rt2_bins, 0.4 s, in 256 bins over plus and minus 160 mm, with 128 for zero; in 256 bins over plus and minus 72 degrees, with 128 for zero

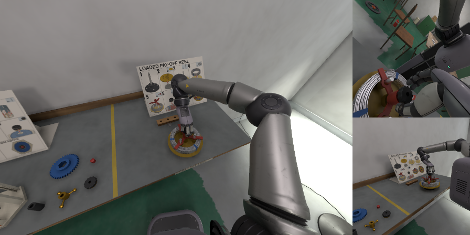R 442 -95 130, 0 0 -100, -100 -9 0, 39, tips 12 13 104, 20 65 105, 5 65 105, -8 34 55. Base. Head -7 47. Camera 131 -11 551, 68 -8 -73, -12 -99 0

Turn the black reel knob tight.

0 127 128 127 128 128 153 168 128 133 128 128 122 128 129 122 128 128 128 128 128 128 128 128 128
